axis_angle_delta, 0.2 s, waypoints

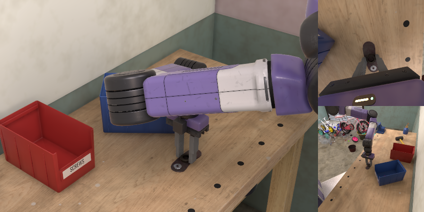R 419 -443 19, 0 0 -100, -57 82 0, 33. Camera 821 634 920, -24 -81 -54, -96 29 0

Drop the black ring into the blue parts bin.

position: 0.0 0.1 0.9; gripper: 2.7
